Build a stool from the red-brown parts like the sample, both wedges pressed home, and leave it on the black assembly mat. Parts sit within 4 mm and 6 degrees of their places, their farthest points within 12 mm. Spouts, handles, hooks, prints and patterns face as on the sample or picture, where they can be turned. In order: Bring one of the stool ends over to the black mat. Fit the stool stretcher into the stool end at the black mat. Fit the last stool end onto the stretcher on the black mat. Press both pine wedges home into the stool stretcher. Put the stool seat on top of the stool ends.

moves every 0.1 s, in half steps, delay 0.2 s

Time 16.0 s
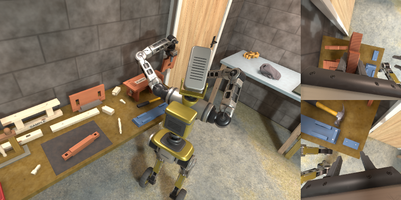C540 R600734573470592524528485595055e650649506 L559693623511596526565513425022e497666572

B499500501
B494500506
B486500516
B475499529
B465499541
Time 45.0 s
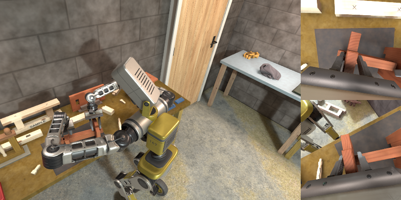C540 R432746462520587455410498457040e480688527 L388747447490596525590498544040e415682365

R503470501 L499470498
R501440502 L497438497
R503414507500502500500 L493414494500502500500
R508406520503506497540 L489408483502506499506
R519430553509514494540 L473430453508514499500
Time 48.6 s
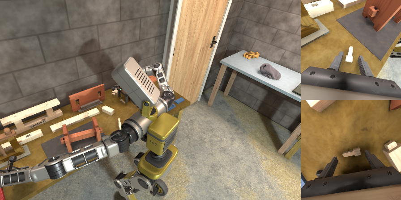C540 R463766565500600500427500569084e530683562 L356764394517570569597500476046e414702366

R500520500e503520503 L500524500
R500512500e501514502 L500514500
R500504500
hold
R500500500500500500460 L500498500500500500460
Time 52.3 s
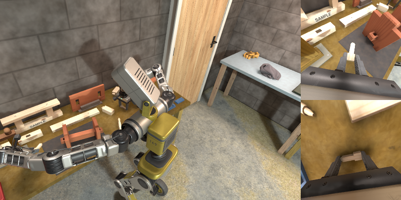C540 R467771546500600500417500556061e530684563 L354747417517571569597500476023e414692366

R500500500500500500519
hold
hold
hold
R500486500
R500458500
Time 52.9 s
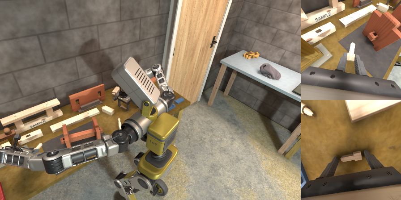C540 R467771546500600500417500556080e530684563 L354747417517571569597500476023e414692366

R500444500499508498467
R500450500495522493500
R500464500494532491500
R498478501496534489500
R498484501496534489500
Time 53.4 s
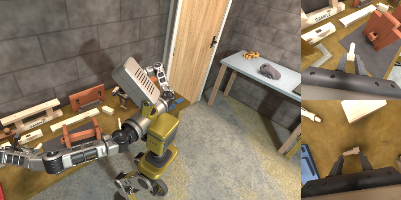C540 R467759546504600498425504567047e531680562 L354747417517571569597500476023e414692366

R500488500496534489500
R500488500497534488500e485492495
R498488501497534488500e480488493
R498488501497534488500
R500488500499534487500
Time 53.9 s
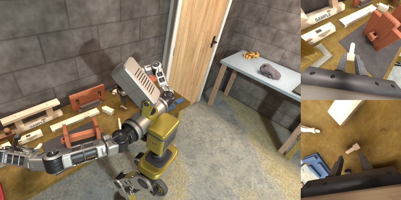C540 R467756546513599492451513586047e527678561 L354747417517571569597500476023e414692366

R500488500499534487500
R500488500499534486500
R500490500500534485500
R498490501502532484500
R498490501503532486500
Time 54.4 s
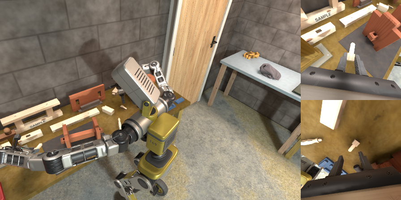C540 R467753546521597486480518596047e524677560 L354747417517571569597500476023e414692366

R497492503503534486500
R497492503502532484500
R494494502502532484500
R494496502504532483500
R495498504504532483500
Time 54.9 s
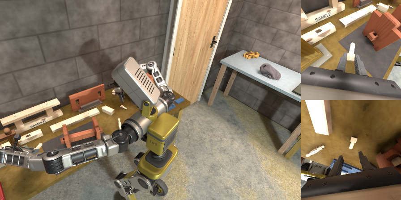C540 R466750547530593480516516597047e518677558 L354747417517571569597500476023e414692366

R493500505506532483500
R492500507506530483500
R491504506506530483500
R491512506506530483500
R495522504505522485500
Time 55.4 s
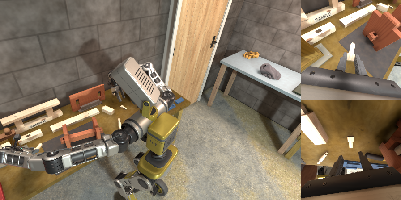C540 R464750548538589475543507590047e513678556 L354747417517571569597500476023e414692366

R498536501503512492500e477516492
R498534501
R498518501
R500506500500500500500
hold
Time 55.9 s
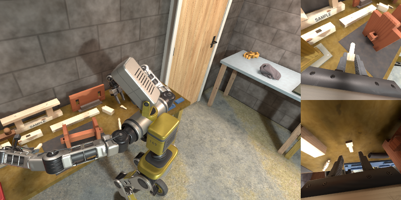C540 R463757549541587472556500583047e507682553 L354747417517571569597500476023e414692366

hold
hold
R499522503
R500544504500502500500
R499550503e496538501
R500538500e499532503
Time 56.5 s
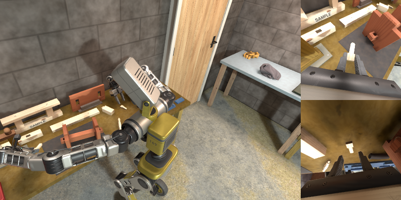C540 R463760549541587472556500583047e505686553 L354747417517571569597501476023e414692366

R500530500e500522500
R500522500e500516500
R500512500
hold
R500500500
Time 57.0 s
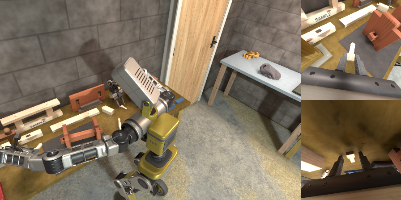C540 R463769549541586472557500582047e505692553 L354747417517571569597500476023e414693366

R500500500500500500460
R500500500500500500460
R500500500500500500474
hold
hold
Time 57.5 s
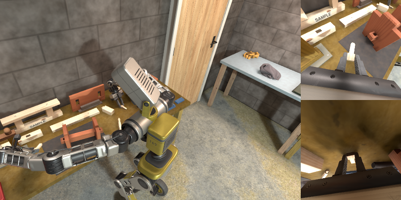C540 R463769549541587472557500582023e505692553 L354747417517571569597500476023e414693366

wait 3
R500470500 L503492503496494491500
R500440500501498504500 L507484506493488483500
R506420498499496513500 L510476509489484478500
R513420495494492524500 L513472510487482473500
R515434490493490531500 L515468511488480470500
R515454483492488535500 L513470510487478473500
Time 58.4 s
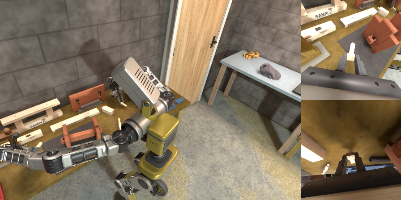C540 R464756549536589472555504584023e514682557 L355743418520572566598486486023e414690366

R514470471491488536500 L513470510487480473500
R511478461491490536500 L513468510486480471500
R508486454492492535500 L513470510485478472500
R508490450492492535500 L513470510485478474500
R508492445491492536500e565506507 L513470510485480474500
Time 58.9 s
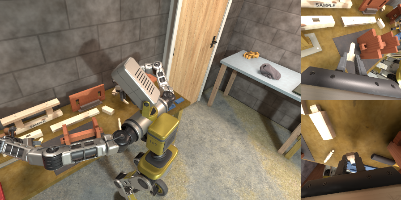C540 R467746542508594468541526588023e535679563 L359735421527574562591460508023e413686368

R505494442491492536500 L513470512483480474500
R504496440493492537500 L513470512483478474500
R504496440493492537500 L513474512483478474500
R502494441495492536500 L516476513483478474500
R497492443497490536500 L517480517483478474500
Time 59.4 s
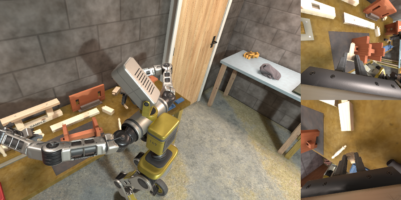C540 R469744526479590461522543588023e551682564 L362727424533575557575443532023e413681371

R485486446499490537500 L520484518482478475500
R471482449502490538500 L520488518482478475500
R452478454508490536500 L521492520482478475500
R434474459511488534500e448482503 L521494522482478475500e497500508
R426474454515488533500 L524498523480480476500e497502508
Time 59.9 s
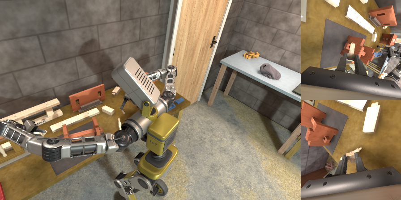C540 R466741513456579458500547588023e556685564 L367723428539576552554435554023e412679373

R428478449516488530500 L525500525480480478500
R439486438516486530500 L525500525480478478500
R448492428517486532500 L525500525479478478500
R459498417517486532500 L525500525479478478500
R465502413517486532500 L524500523479478478500
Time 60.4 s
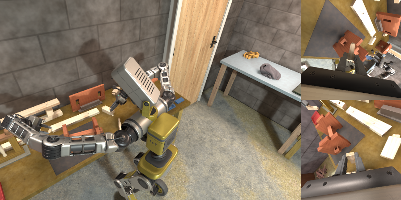C540 R448736499439569461477531592023e537680563 L373722434546576547527438574023e412678375

R469504411517486532500e417560479 L523504519479478478500e497504508
R473502414516488530500e416556473 L520508518477478479500
R478502429512490525500e433548471 L517514515477478479500e497502510
R484502448510494520500e451536474 L516516513477480479500e495498519
R492500473 L512520508477480479500e495502519
